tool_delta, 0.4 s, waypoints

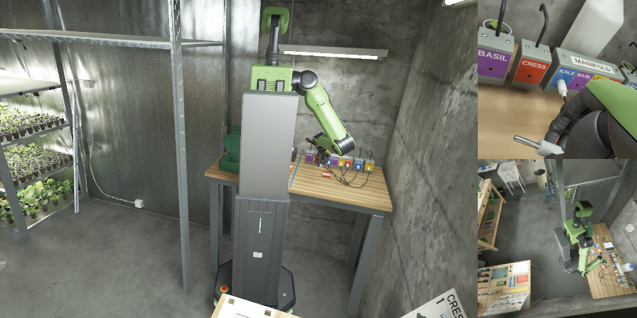R 539 737 1644, -9 100 4, 75 4 66, 10, tips 15 32 124, 24 56 125, 7 58 125, -10 42 56. Base. Camera 1688, 2 40 92, 100 -4 0

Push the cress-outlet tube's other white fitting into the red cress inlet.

R510514503505505535490t502520493i498490496m499491496r500501500 B500500500
